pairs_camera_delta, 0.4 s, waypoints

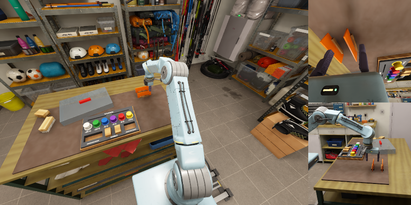R -33 -104 911, 0 71 70, 34 66 -67, 68. Base. Camera 672, 0 -70 -71

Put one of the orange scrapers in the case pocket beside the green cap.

position x=+2 y=-1 z=+7 rotation rx=+0.4 ry=+0.1 rz=-0.2 | base forward=+0 left=+0 turn_left=+0.0
